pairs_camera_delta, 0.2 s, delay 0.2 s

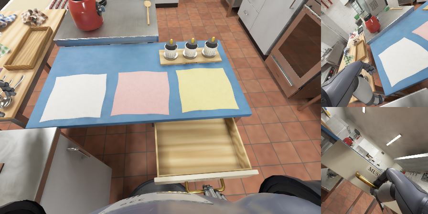R 172 316 582, -5 -31 95, -5 -95 -31, 0, tips 16 44 123, 18 53 125, 6 46 124, -10 43 56, -22 42 51. L -501 -13 490, 0 53 85, 17 83 -53, 66, tips 15 -6 125, 23 -87 125, 6 -88 126, -10 -40 66, -22 -39 60. Base. Head -5 58. Camera 1429, 0 -53 -85

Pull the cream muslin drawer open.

R: position x=+1 y=+23 z=-19 rotation rx=+0.1 ry=-0.2 rz=+0.0 grip=+1 thumb thumb_x=+3 thumb_y=+27 thumb_z=-14 index index_x=+1 index_y=-15 index_z=-7 middle middle_x=-2 middle_y=-12 middle_z=-8 ring ring_x=+0 ring_y=+0 ring_z=+0 little little_x=+1 little_y=-1 little_z=+1 | L: position x=-1 y=+1 z=-2 rotation rx=+0.1 ry=+0.0 rz=+0.0 grip=+1 thumb thumb_x=+0 thumb_y=+0 thumb_z=+0 index index_x=+0 index_y=-1 index_z=+0 middle middle_x=+0 middle_y=+0 middle_z=+0 ring ring_x=+0 ring_y=+0 ring_z=+0 little little_x=+1 little_y=+0 little_z=-1 | base forward=+0 left=+0 turn_left=+0.0
